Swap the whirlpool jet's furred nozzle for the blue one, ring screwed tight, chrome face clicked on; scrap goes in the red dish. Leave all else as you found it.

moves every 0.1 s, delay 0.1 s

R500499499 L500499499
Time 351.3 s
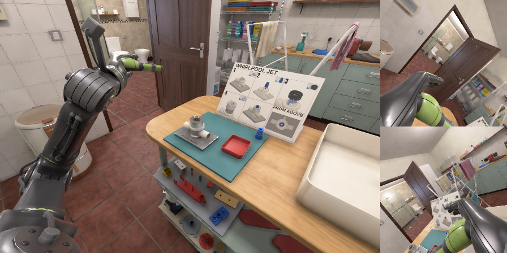C534 R610543322420523556552479583096t515488623i521606624m504606625r487607622l472604602e616593227 L468530377566513574574507433096t515512623i521394624m504394625r487393622l472396602e410586318

B501502499
B503508497
B505517493
B507525490
L495501502 B510533487
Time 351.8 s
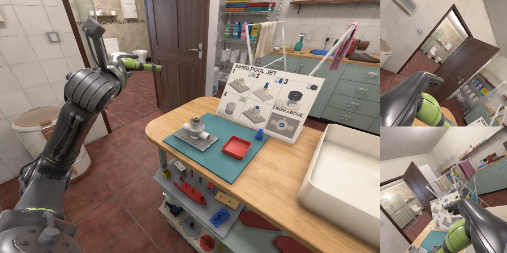C534 R610543323420523556552479583096t515488623i521606624m504606625r487607622l472604602e616593228 L468529377566513574574508433096t515512623i521394624m504394625r487393622l472396602e409586317

B513540484
B515546481
B516551479
B518555478
B519558477
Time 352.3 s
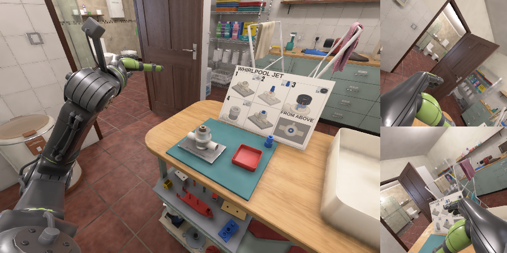C534 R610543322420523556552479583096t515488623i521606624m504606625r487607622l472604602e618593226 L468530377566513574574507433096t515512623i521394624m504394625r487393622l472396602e411586315

B520561475
B521563474
B521563475
B520562475
B519560475
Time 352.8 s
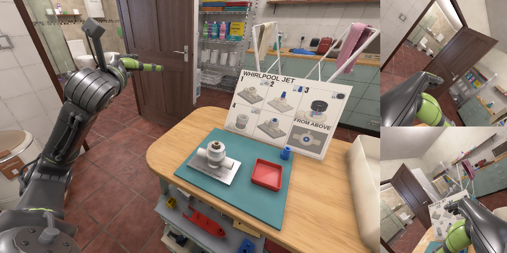C534 R610543322420523556552480583096t515488623i521606624m504606625r487607622l472604602e618593225 L468530377566513574574507433096t515512623i521394624m504394625r487393622l472396602e412586314

B519558476
B518554478
B516549481
B514543483
B511536485
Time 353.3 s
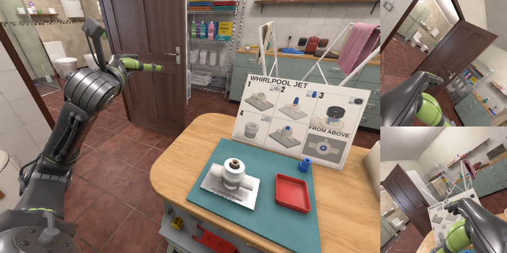C534 R610543322420523555552480583096t515488623i521606624m504606625r487607622l472604602e618593225 L468530377566513574574507433096t515512623i521394624m504394625r487393622l472396602e411586315

B509529488
B507521492
B504513495
hold
hold
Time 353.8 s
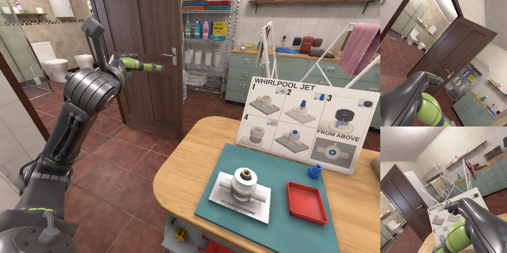C534 R611543322420523555552480583096t515488623i521606624m504606625r487607622l472604602e617593226 L469530376566513574574507433096t515512623i521394624m504394625r487393622l472396602e411586317

hold
hold
hold
R499499500 L499500500
Rr500499500
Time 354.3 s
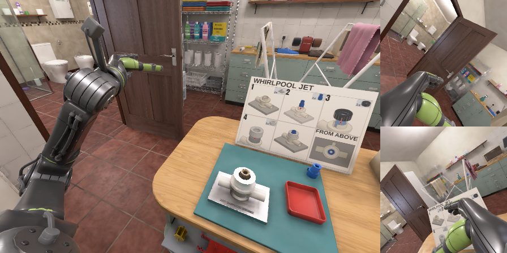C534 R610543322420523556552479583096t515488623i521606624m504606625r487607622l472604602e616593227 L468530377566513574574507433096t515512623i521394624m504394625r487393622l472396602e410586318

Ri501500500m501500500r500480501l501492504
Ri502500500m502500500r501448487l503463506
Ri502500500r502439457l507440486
Rr502461448l506449460
Rr502488463l507477456
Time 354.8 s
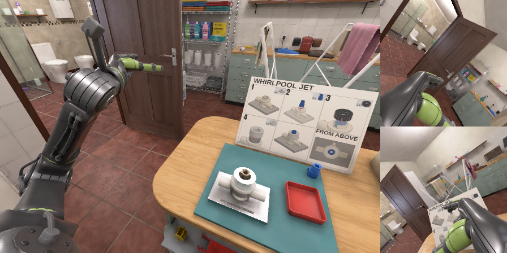C534 R610543322420523556552479583096t515488623i523605624m506606625r489544592l475549598e616593227 L468530377566513574574507433096t515512623i521394624m504394625r487393622l472396602e410586318

Rr501499489l501496475
Rr500500498l500500492
Rr500500498l500500498
Rl500500498 Lr500502500
Rr500500498l500500498 Li501500500m501500500r500520501l501508504
Rl500500498 Li502500500r501551487l503537506
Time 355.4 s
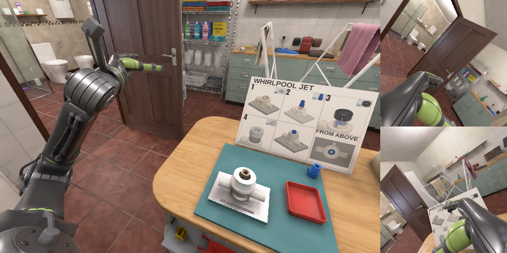C534 R610543322420523556552479583096t515488623i523606624m506606625r490540568l479539562e616593227 L468530377566513574574507433096t515512623i521394624m504394625r487394622l472396602e410586318

Li502500500m502500500r502561457l507560486
Lr502539448l506551460
Rr500500499 Lr502513465l506523456
Lr501501488l501503473
Ll500500492
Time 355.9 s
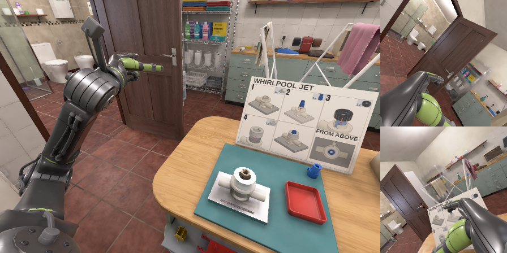C534 R610543322420523556552479583096t515488623i523606624m506606625r490540566l479539560e616593227 L468530377566513574574507433096t515512623i523394624m506394625r490460571l479461571e410586318

R498500499t500505501i500493501m500495500 L500499498500501501500t500495501i500507501m500506500r500499496l500500496
R491506499498500499500i500492501 L501501497499506503500t500488501i500513501m500512500
R481513500496499497500t500505501m500495500 L502504495498511505500t500492501i500507501m500512500
R471519500494498495500t500504500m500495500 L502506493497514506500t500494500i501504500m500505500
R463525501493498495500t500507501i500498500m500498500l500501499 L503507493497516506500t500497500
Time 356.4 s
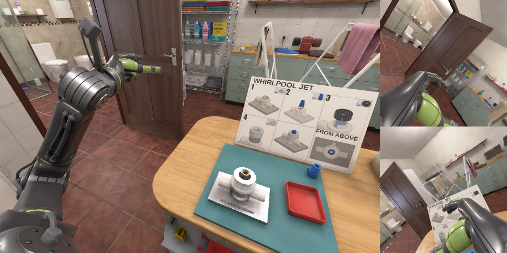C534 R606546322420527554551481584092t515493624i523598625m506601625r490540566l479539560e615594226 L469531375572517568567509426082t515502624i523405626m506405625r490460566l479461560e408588316

R460528501493497494500t500502500i501500500m501498500 L504507493497516507500t500488501i500507500m500504500r500500498l500500498
R459529501492497494500 L504507493497516507500t500495501i500501500m500503500r499500500l500499500
R459529501492497494500i500501500m500499500e494508502 L504507493497516507500t500489500i499504500m500507499r500500498l500499498
R459529501492497493500e493508505 L504507493497516507500t500505499i500498500m500499500r500500501l500500501
R458529501492498493500e493507507 L504506493498516508500t500506499
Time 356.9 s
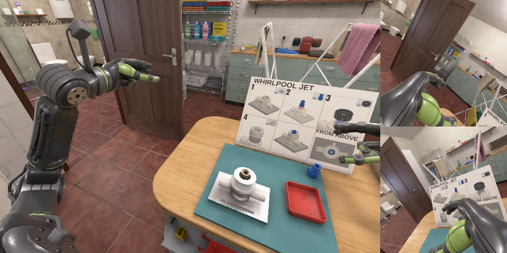C534 R584562323422543545545488589086t515497624i524597625m507598625r490540566l479539559e613599224 L472536371586530542540511409068t515493625i524409626m506410625r490460565l478460559e407591312

R459528500492498493500e492507509 L504506493498516508500
R459529500492497493500 L505507493498516507500
R459529501493497493500 L505506493499515507500
R461528501493497493500 L505506493500516508500
R464525500494498494500 L505507492500516508500
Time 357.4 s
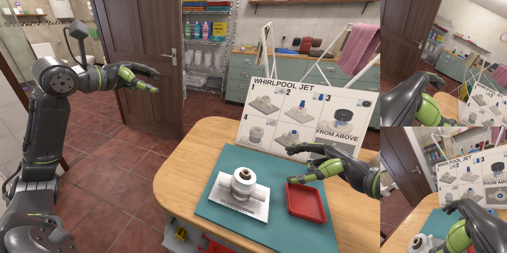C534 R562580324427559534540496592086t515497624i523597625m506598625r490540566l479539559e609603230 L475541367589544513510511401075t515498624i524408626m506408625r490460566l478461560e405589312

R473518500496498495500 L506507492500516507500
R482512499497499497500 L506506492500516507500
R492505499498499498500 L506506492501516508500
R498501499 L507507493502516508500
R500499499500500500500 L507507493502516507500
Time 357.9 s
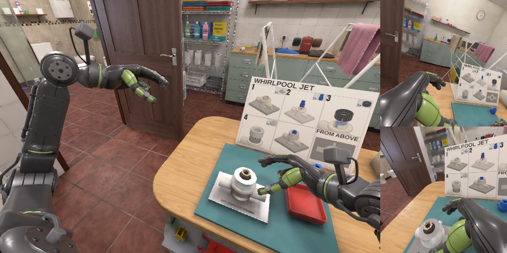C534 R549589324431567527537500593086t515497624i523597625m506598625r490540566l479539559e605604235 L477546362581557487477510403076t515498624i524408626m506408625r490460566l478461560e404585313

L506507492502515507500
L506506492502515507500
L507506492502516508500
L507507492503516508500
L507507492503515507500
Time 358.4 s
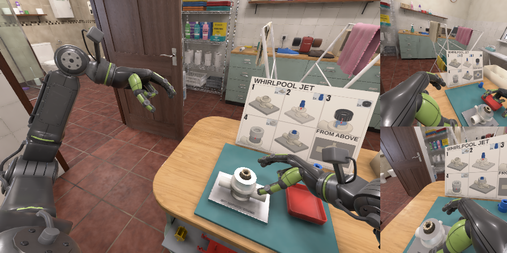C534 R549589324431567527537500593086t515497624i523597625m506598625r490540566l479539559e605604235 L480551358565568466448508415076t515498624i524408626m506408625r490460566l478461560e405579317

L506506493502513506500
L505504494502511505500
L503502496501507503500
hold
hold
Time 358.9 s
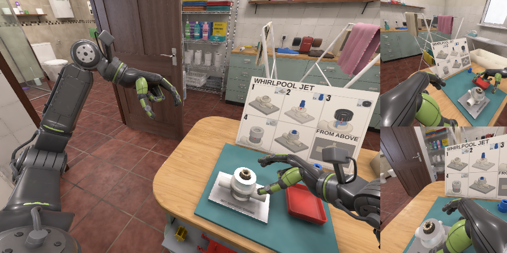C534 R549589324431567527537500593086t515497624i523597625m506598625r490540566l479539559e604604235 L482554355549575456429505429076t515498624i524408626m506408625r490460566l478461560e409576321

hold
hold
L501498498
R501498498 L501498497
L501498497
R501498498
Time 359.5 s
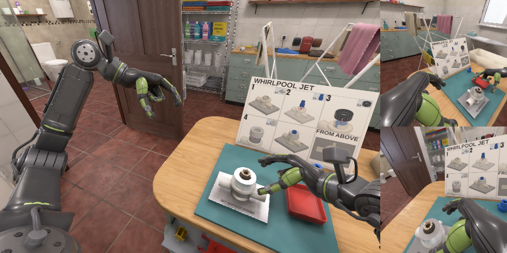C534 R549589324431567527537500593086t515497624i523597625m506598625r490540566l479539559e605604235 L482554354549575456429504430076t515498624i524408626m506408625r490460566l478461560e409576321

hold
hold
R492504501t500505500i500495500m500495500
R485509504i500490500m500490500
R483510505t500505500i500495500m500495500
R485510505t500505500i500495500m500495500e487509506
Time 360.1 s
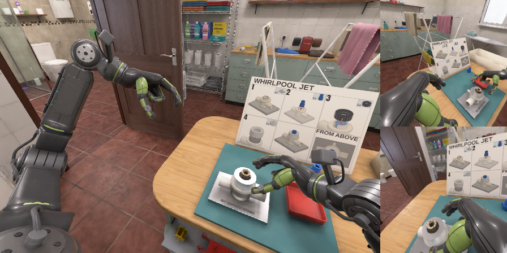C534 R545592325431567527537500593074t515501624i523590625m506591625r490540566l479539559e603605236 L482554354549575456429505429076t515498624i524408626m506408625r490460566l478461560e409576321

R487509504t500501500i500499500m500499500
R490508502t500508500i500495500m500495499r500501499
R495504501t500504500i500496500m500495500r500501500
R499501499500501501500t500504500i500495500m500495500r500500501
Rt500504500i500495500m500495501r500500501
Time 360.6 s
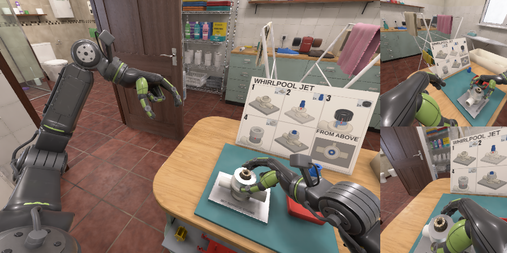C534 R539596327431567527537500593062t515508624i523585625m506585625r490541565l479539559e598609238 L482554354549575456429504429076t515498624i524408626m506408625r490460566l478461560e409576321

R500499499500500500500i500495500m501500500
Rt500504500i500501500
R500499498t500501500i500499500m500499500
Rt501515499i500492500m499491499r500500498l500500499
Rt502529495i499483498m499484497r500500497l500500497
R500498498t503538490i498479497m499480495r500500497l501500497
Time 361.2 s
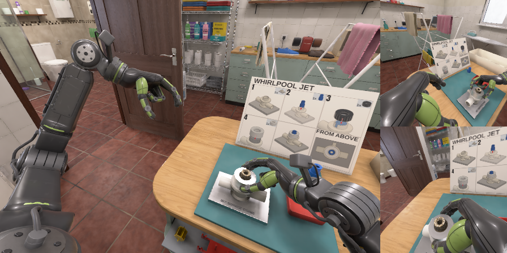C534 R539596327431567527537500593055t515513624i524583626m506583625r490540566l479540559e598609238 L482554354549575456429505430076t515498624i524408626m506408625r490460566l478461560e409576321

R500495498r500500497
R500491498t503538489i498478496m500479494r500500497l501501498 L502499498501501500500
R501487498r500500497l500500498 L509501494503506501500
R501486498r500500497l500500498 L518504491505512503500
R501486499r500500497l500500498 L523506490507515503500
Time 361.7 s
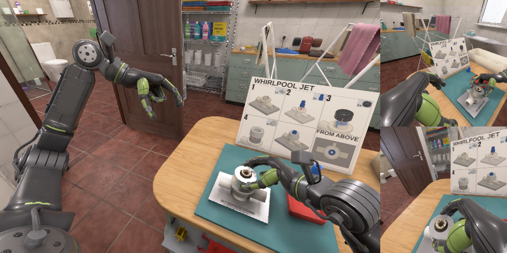C534 R539593327431567527537500593052t515514625i524581626m506582625r490540561l479540555e599607239 L484555354547576455427505432076t515498624i524408626m506408625r490460566l478461560e411577322

R501484499 L524507490507516503500
R503479497r500501498l500501498 L523507489507517504500
R507477494 L523507489508517504500
R517481486500502500500e510493496 L523507488508516503500
R528486478500504500500t504538489r499501499l500501499e514497484 L524506488507516503500e520496510
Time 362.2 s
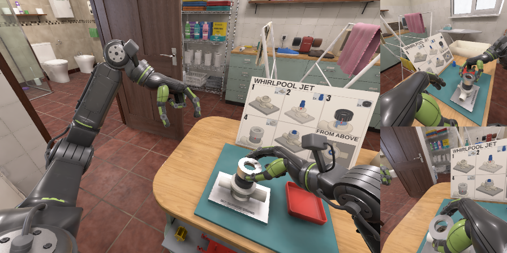C534 R540584326431567527537500593052t515514624i524581625m506582625r491541557l478541552e601602243 L496560348527585455409507459076t515498624i524408626m506408625r490460566l478461560e423577329

R535489472500504500500e520498473 L524506487507517503500e517492509
R540490469501505500500e522496466 L524507487508517502500e520495508
R543492468500506500500r500502499e522496460 L523508488508517501500e521497507
R543495468500505500500e519496457 L523507489508516501500e518494507
R543498467500505500500e516497453 L523507488508516501500e519495506
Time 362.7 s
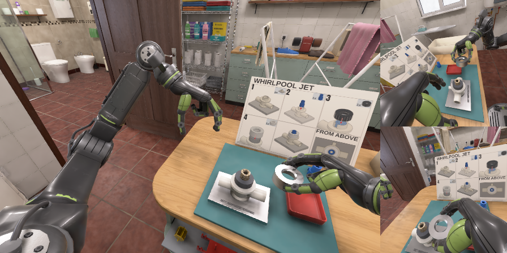C534 R560578312434567534546500589052t515514625i524581625m506582625r490542556l478542551e611600228 L508565343509592461401506492076t515498624i524408626m506408625r490460566l478461560e434575334

R543501467500506500500e512497449 L523507487508516500500
R542506468500506500500e507497445 L523507487508517499500
R540514470500506500500e501499443 L522507488507517499500
R536524473500506500500e493503444 L521507488507517498500e518495503
R533531476500505500500e486507447 L521507488508516497500e515493503
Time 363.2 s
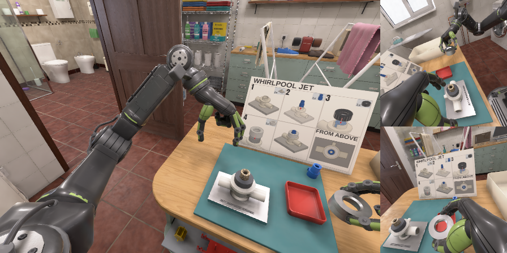C534 R584581295438567542556500583052t515514625i524581625m506582625r490543556l478542551e616599198 L520569337498597474403505524076t515498624i524408626m506408625r490460566l478461560e447574337

R529536478500505499500e481509454 L520507488508516497500
R526540480500506499500e477512460 L520508489508516497500
R524540482499506500500e475513467 L521508489507517497500
R521537484499505500500 L521509488507517497500
R514532488500503500500 L520514488508516498500
